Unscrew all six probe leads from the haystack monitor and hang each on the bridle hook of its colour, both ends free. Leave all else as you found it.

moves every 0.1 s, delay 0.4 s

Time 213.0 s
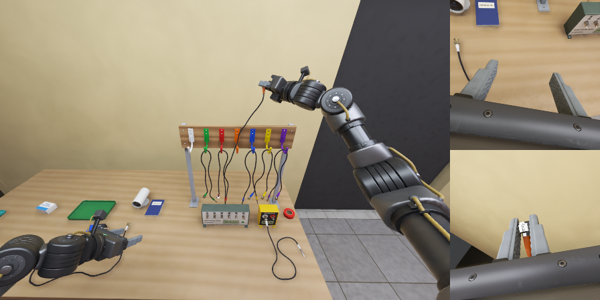C531 R538532431450500587574553542014e594568324 L414648343524571567594500467075e357613251 E500531

hold
hold
hold
hold
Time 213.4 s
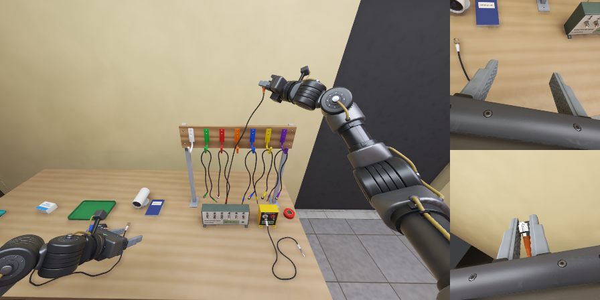C531 R538532431450500587574553542014e594568324 L414648343524571567594500467075e357613251 E500531

hold
hold
hold
hold
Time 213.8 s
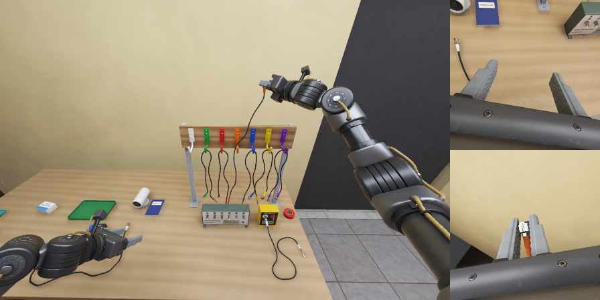C531 R539531431450500587574553542014e595568324 L414648343524570567594500467075e357613251 E500531

hold
hold
hold
hold
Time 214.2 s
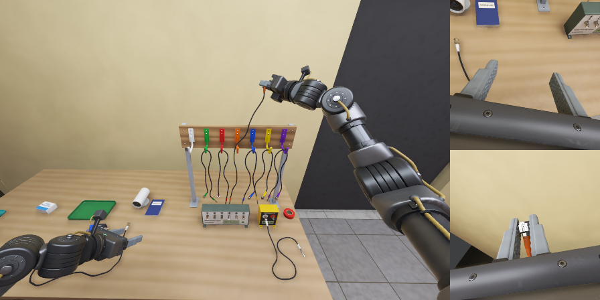C531 R539531431450500587574553542014e594568324 L414648343524571567594500467075e357613251 E500531

hold
hold
hold
R502502477499502502500
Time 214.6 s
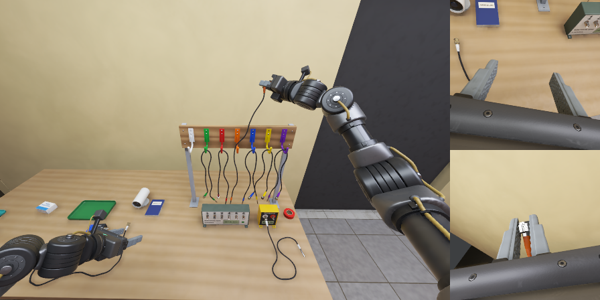C531 R539532431450500587574553542014e594568324 L414648343524571567594500467075e357613251 E500531

R503505455498504504500
R504508442497505505500e525537484
R504510441497505506500
R503515443496505506500
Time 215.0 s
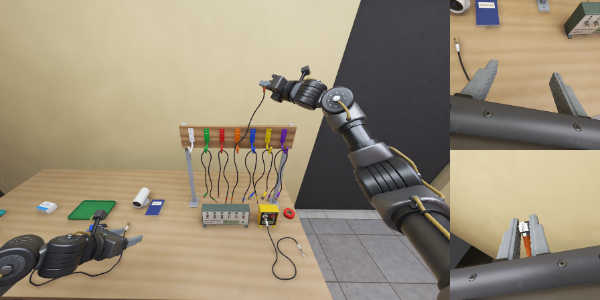C531 R539532430451500587574553542014e595568324 L414648343524571567594500467075e357613251 E500531

R502520445496505506500
R502524447495504507500
R503527448495504508500
R503532450494504508500
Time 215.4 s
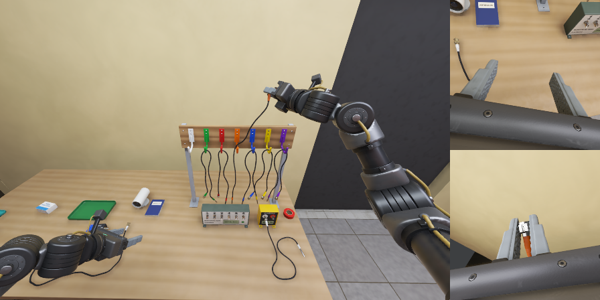C531 R540535409457500590572560535014e603580319 L414647343524570567594500466075e357613251 E500531

R502537453494505509500
R501542459493504509500
R499547464493503510500
R500552469493501510500
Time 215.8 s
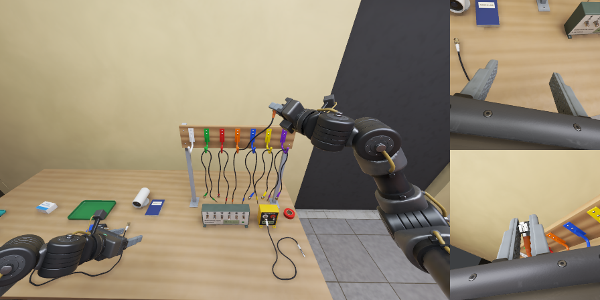C531 R541544388462502593568568527014e610589312 L414648343524571567594500466075e357613251 E500531

R499556473493500511500
R499556478493499511500
R499557482493499511500e465585440
R499558487493500511500
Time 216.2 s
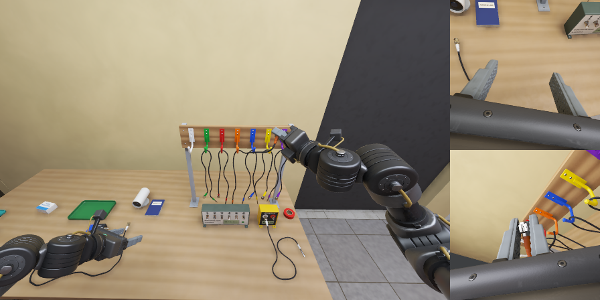C531 R541561372467505594560578517014e615597305 L414648343524570567594500466075e357612251 E500531

R500559492493501511500
R499559500492501511500
R497558508492501511500
R494557516491501511500
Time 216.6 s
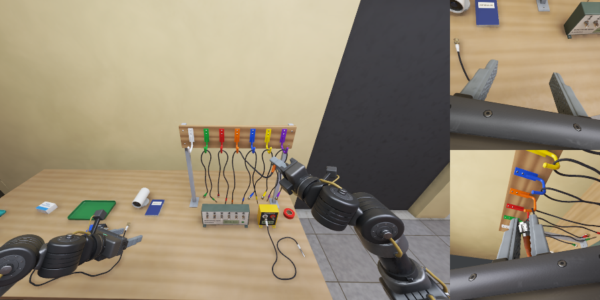C531 R540583364464509593547588510014e609624288 L414648343524571567594500466075e357612251 E500531

R492556521491502511500
R489554524491501511500
R487553526491501510500
R487549527491501510500
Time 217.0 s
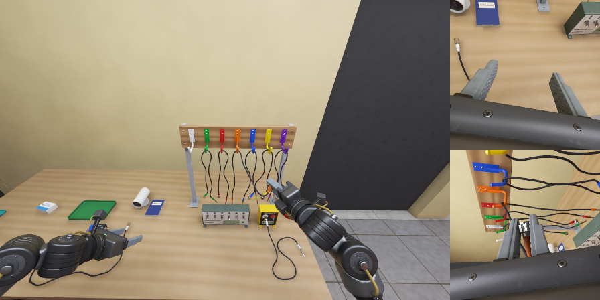C531 R540606365463513592534594500014e592645265 L414648343524570567594500466075e357613251 E500531

R488545528491502509500e477500510
R488541529491502509500e478498515
R487537529491501508500e480496519
R486534531492501508500
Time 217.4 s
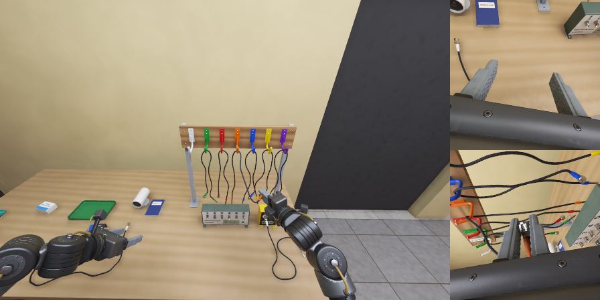C531 R536628375462519591520597488014e580650259 L414648343524571567594500467075e357613251 E500531

R485532533492501507500
R485530534492502507500
R485526533492502507500
R489516522
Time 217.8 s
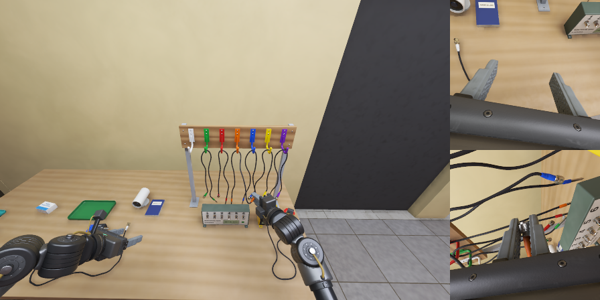C531 R532644386462525589507597476014e572649264 L414648343524571567594500467075e357613251 E500531

R495505510498500502500
hold
hold
hold
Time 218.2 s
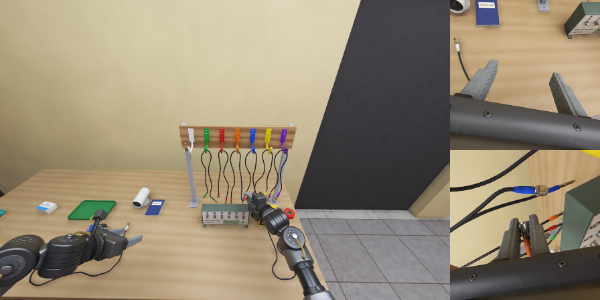C531 R526656399461530587497594466014e565646274 L414648343524571567594500467075e357613251 E500531

hold
hold
R499499501
R499499501
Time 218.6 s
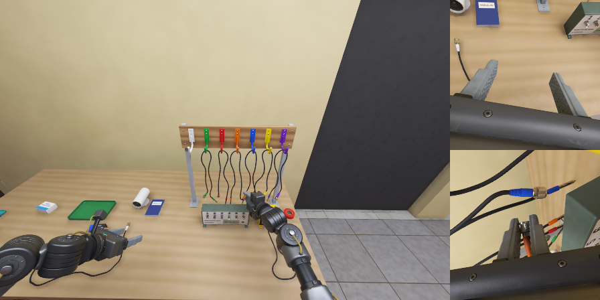C531 R525656400461531587497594465014e564644277 L414648343524570567594500467075e357613251 E500531

hold
hold
hold
R500500500500500500540
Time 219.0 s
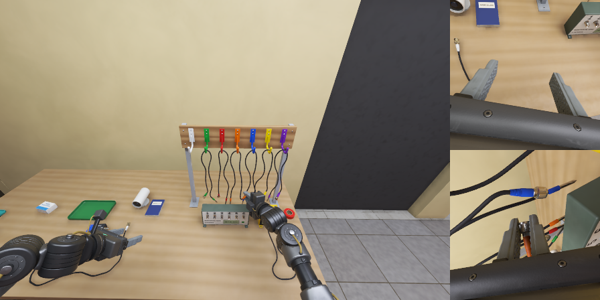C531 R525656400461531587497594465014e564644277 L414648343524570567594500467075e357613251 E500531

R500500500500500500540
R500500499500500500540
R500500500500500500540
R500500500500500500540
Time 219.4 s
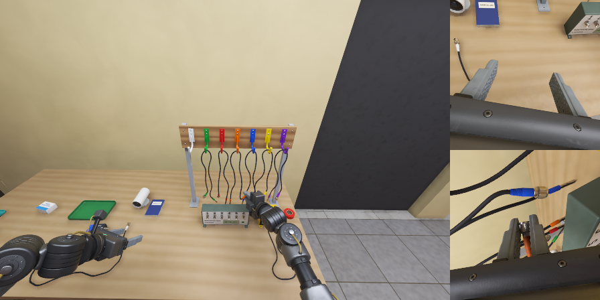C531 R525656400461531587497594465014e564644277 L414648343524571567594500467075e357613251 E500531

R500499500500500500533
hold
hold
R503500497500499499500
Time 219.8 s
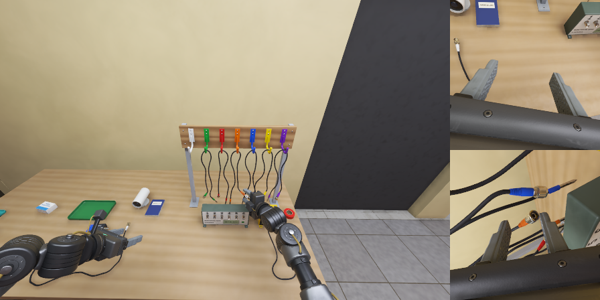C531 R525656400461531587497594465050e564644277 L414648343524570567594500467075e357613251 E500531

R515495486501496493500
R526490473502493487500
R525488468503491483500
R516490471503489482500e531502488
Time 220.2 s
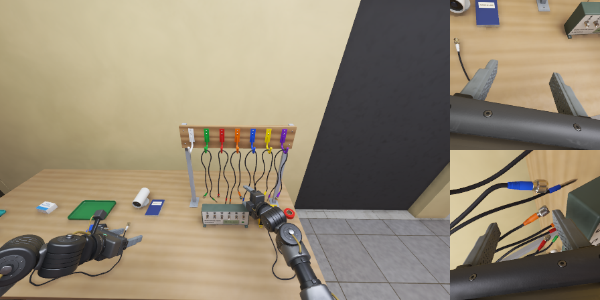C531 R525656400461531587497594465075e564644277 L414648343524570567594500467075e357613251 E500531

R509493476503489481500
R506495478503489481500
R509496478503489481500
R515496478502490482500
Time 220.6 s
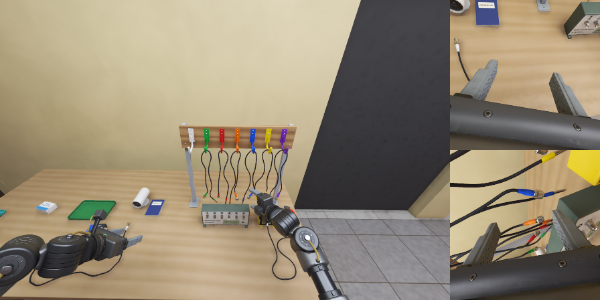C531 R533653390459536584516593468075e574646272 L414648343524570567594500466075e357613251 E500531

R520496477503490482500
R521496477503489482500
R521496477503489481500
R522496477503489481500
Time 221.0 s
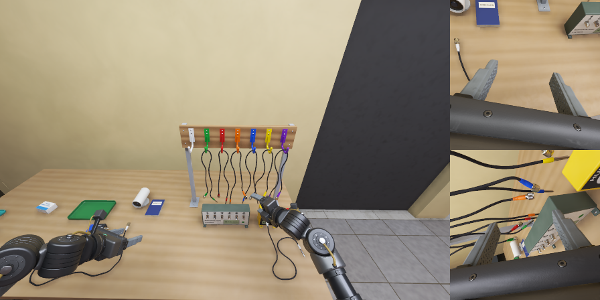C531 R537650381457543579544587476075e585645269 L414648343524571567594500466075e357613251 E500531

R523497477503490482500
R525497476502490482500
R527497476502489482500e532483496
R528497477502489482500
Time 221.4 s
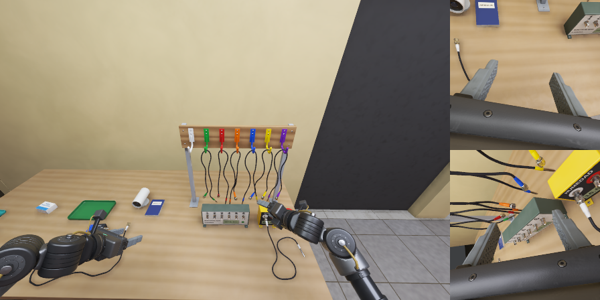C531 R544649372459551575567573487075e598642268 L414648343524570567594500466075e357613251 E500531

R529498477502489482500
R530498477503490481500
R533499476503490481500
R534499476502489482500
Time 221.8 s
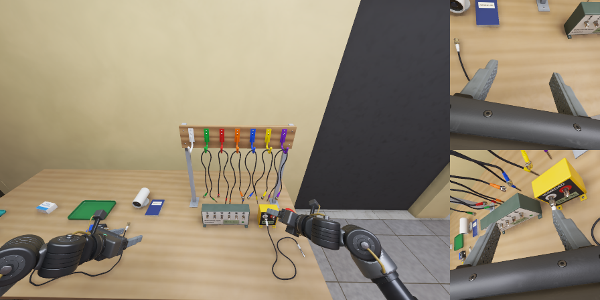C531 R554648363462558572584555500075e611636266 L414648343524570567594500466075e357613251 E500531

R536499477502489482500
R538499478503489482500
R540500478503490482500
R538500480502491483500
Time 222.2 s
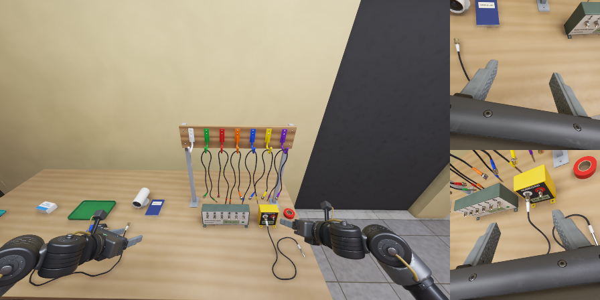C531 R566647353468565569594531514075e624628261 L414648343524570567594500466075e357613251 E500531

R526500487501494488500
R511500495
hold
R499500501500500500500
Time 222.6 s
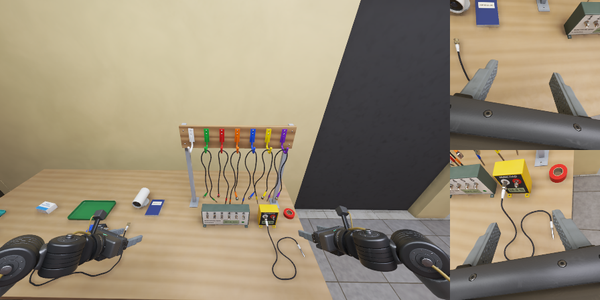C531 R581647344475569567596507528075e636618253 L414648343524570567594500466075e357613251 E500531

hold
hold
hold
hold
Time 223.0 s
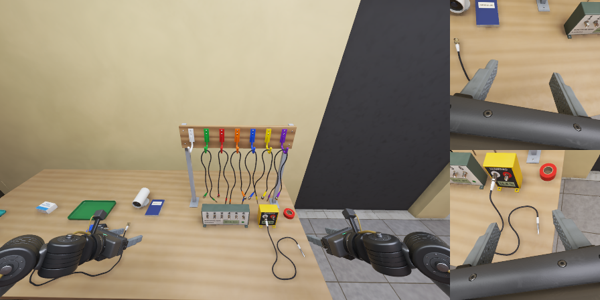C531 R586647342478571567595500532075e641614250 L414648343524571567594500467075e357613251 E500531

hold
hold
hold
hold
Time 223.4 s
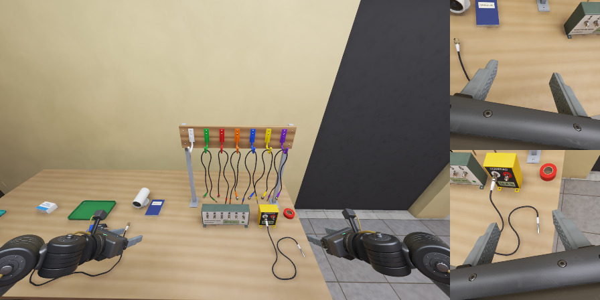C531 R586647342478571567595500532075e640614250 L414648343524570567594500467075e357613251 E500531

hold
hold
hold
hold
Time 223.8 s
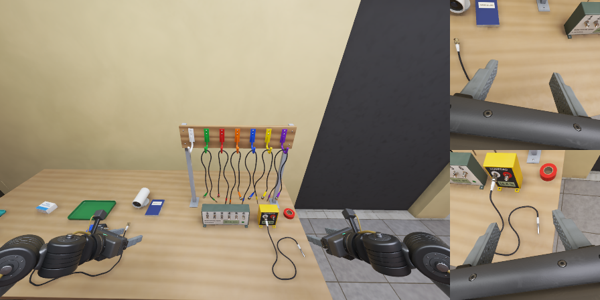C531 R586647342478571567595500532075e640614250 L414648343524570567594500467075e357613251 E500531

hold
hold
hold
hold
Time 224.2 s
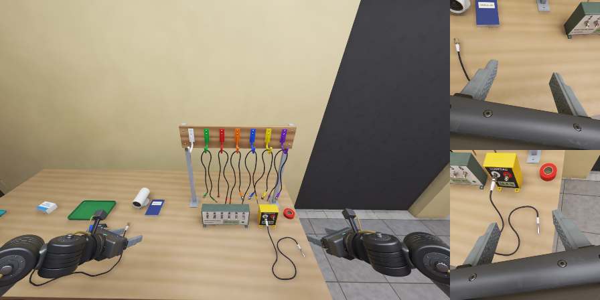C531 R586647342478571567595500532075e640614250 L414648343524571567594500467075e357613251 E500531

hold
hold
hold
hold
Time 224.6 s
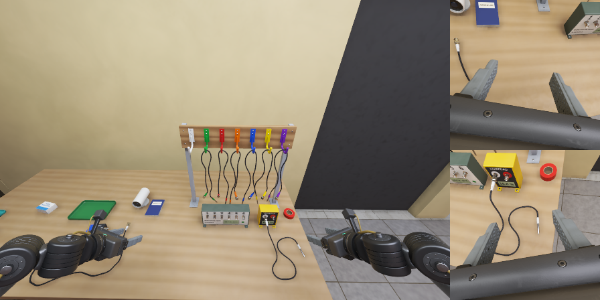C531 R586647342478571567595500532075e640614250 L414648343524570567594500467075e357613251 E500531

hold
hold
hold
hold
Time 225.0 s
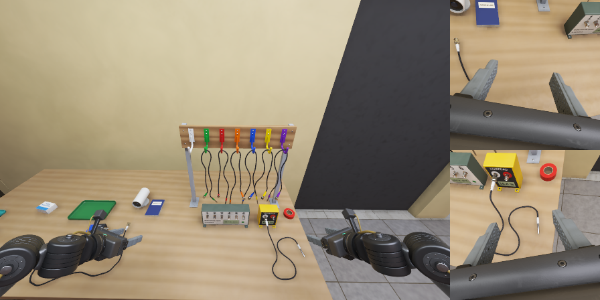C531 R586647342478571567595500532075e640614250 L414648343524570567594500467075e357613251 E500531

hold
hold
hold
hold
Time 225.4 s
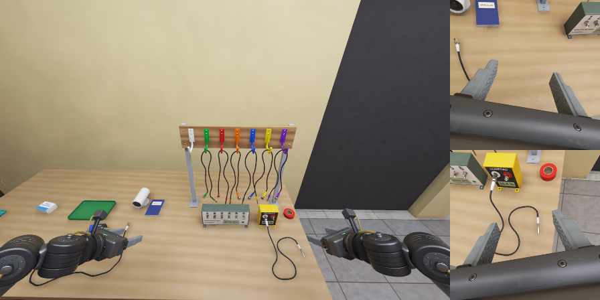C531 R586647342478571567595500532075e640614250 L414648343524570567594500467075e357613251 E500531

hold
hold
hold
hold
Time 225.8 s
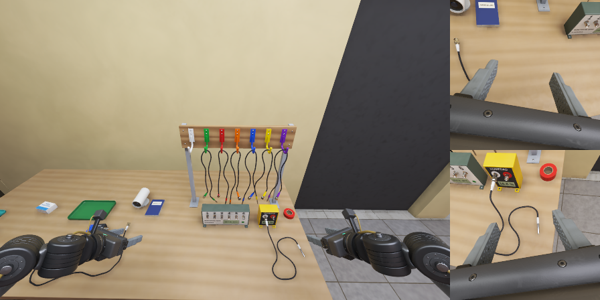C531 R586647342478571567595500532075e640614250 L414648343524570567594500467075e357613251 E500531

hold
hold
hold
hold
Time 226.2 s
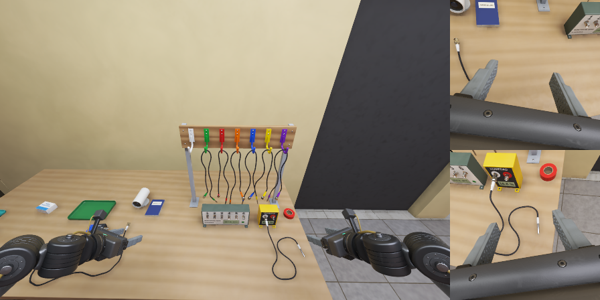C531 R586647342478571567595500532075e640614250 L414648343524570567594500467075e357613251 E500531

hold
hold
hold
hold
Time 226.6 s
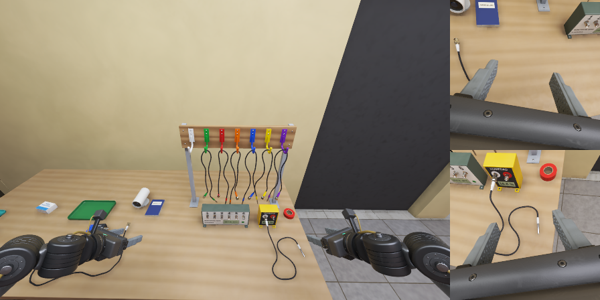C531 R586647342478571567595500532075e640614250 L414648343524570567594500467075e357613251 E500531

hold
hold
hold
hold
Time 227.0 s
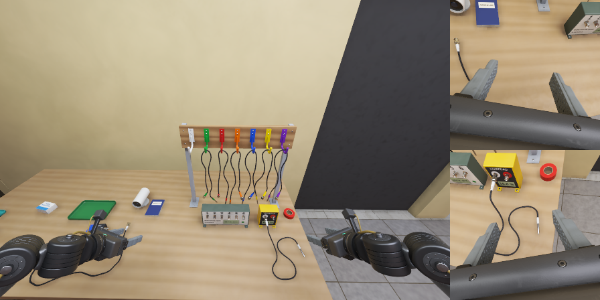C531 R586647342478571567595500532075e640614250 L414648343524570567594500467075e357613251 E500531

hold
hold
hold
hold
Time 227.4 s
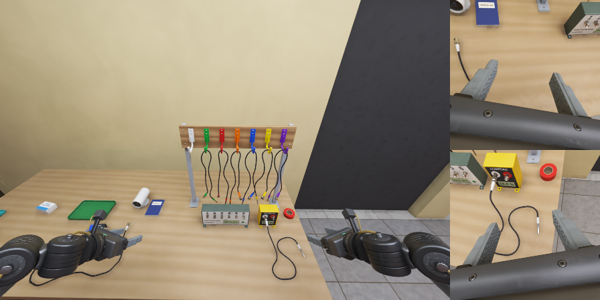C531 R586647342478571567595500532075e640614250 L414648343524570567594500467075e357613251 E500531

hold
hold
hold
hold
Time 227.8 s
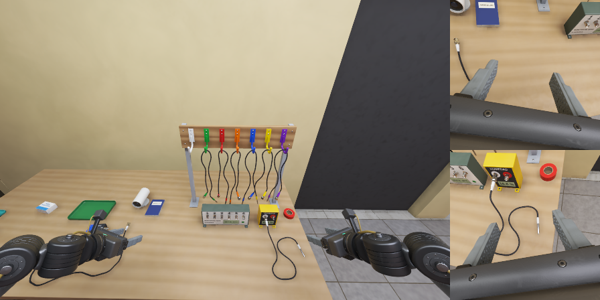C531 R586647342478571567595500532075e640614250 L414648343524570567594500467075e357613251 E500531

hold
hold
hold
hold
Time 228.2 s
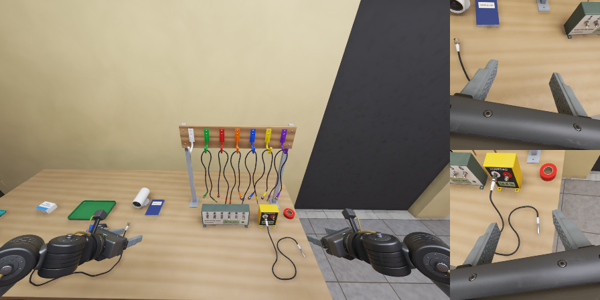C531 R586647342478571567595500532075e640614250 L414648343524570567594500467075e357613251 E500531

hold
hold
hold
hold
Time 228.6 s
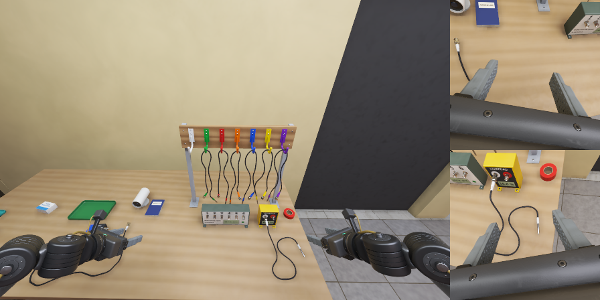C531 R586647342478571567595500532075e640614250 L414648343524570567594500467075e357613251 E500531

hold
hold
hold
hold
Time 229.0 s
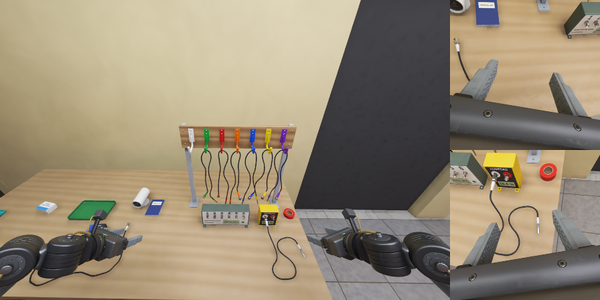C531 R586647342478571567595500532075e640614250 L414648343524570567594500467075e357613251 E500531

hold
hold
hold
hold
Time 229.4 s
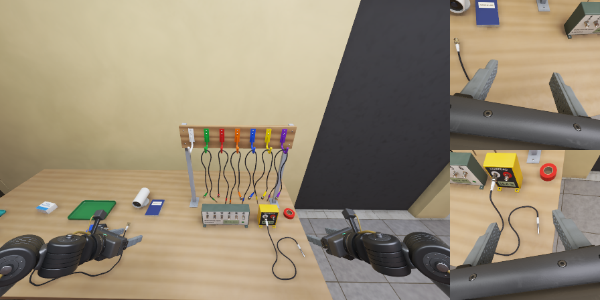C531 R586647342478571567595500532075e640614250 L414648343524570567594500467075e357613251 E500531

hold
hold
hold
hold
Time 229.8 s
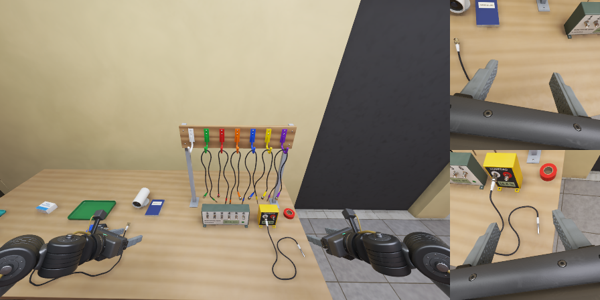C531 R586647342478571567595500532075e640614250 L414648343524570567594500467075e357613251 E500531

hold
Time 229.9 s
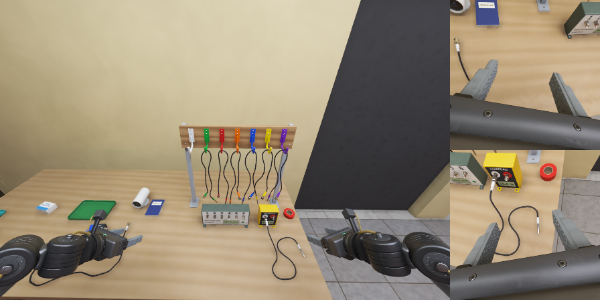C531 R586647342478571567595500532075e640614250 L414648343524570567594500467075e357613251 E500531

hold
hold
hold
hold
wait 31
done
